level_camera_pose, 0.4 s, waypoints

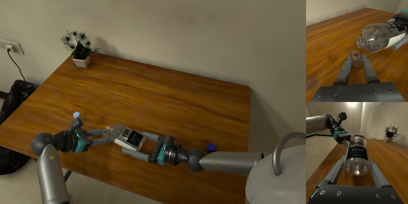R -66 655 409, -90 18 39, 40 0 92, 67. L -156 685 455, 68 54 51, 60 -1 -80, 31. Camera 1458, 1 74 67, 100 -1 0
R484664352410518539540500592067 L461671364568554551560499420031

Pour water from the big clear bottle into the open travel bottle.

R483665353410521539540500592059 L461671364568554551560499420026
